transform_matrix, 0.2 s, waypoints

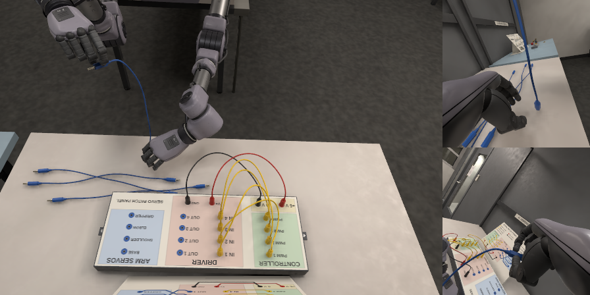R 710 -60 408, 39 35 -85, 69 51 52, 0, tips 15 35 109, 22 55 110, 5 45 63, -12 42 56, -28 40 51. L 685 9 54, -17 -39 -91, -57 79 -23, 32, tips 15 -24 125, 23 -70 125, 5 -70 125, -13 -70 122, -33 -71 109. Base. Camera 1253 194 839, -61 3 -79, -1 100 4
right matrix: -0.614 0.685 0.391 0.710 0.788 0.509 0.346 -0.060 0.038 0.521 -0.853 0.408; gripper: 0.000; thumb: 0.015 0.035 0.109; index: 0.022 0.055 0.110; middle: 0.005 0.045 0.063; ring: -0.012 0.042 0.056; little: -0.028 0.040 0.051
left matrix: -0.801 -0.575 -0.170 0.685 -0.482 0.786 -0.387 0.009 0.356 -0.228 -0.906 0.054; gripper: 0.032; thumb: 0.015 -0.024 0.125; index: 0.023 -0.070 0.125; middle: 0.005 -0.070 0.125; ring: -0.013 -0.070 0.122; little: -0.033 -0.071 0.109
base: 0.000 0.000 0.000

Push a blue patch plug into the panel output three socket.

right thumb: 0.019 0.054 0.098; index: 0.021 0.037 0.096; little: -0.028 0.040 0.052
left matrix: -0.800 -0.569 -0.189 0.672 -0.467 0.789 -0.400 -0.005 0.376 -0.232 -0.897 0.045; thumb: 0.015 -0.023 0.125; ring: -0.013 -0.070 0.121
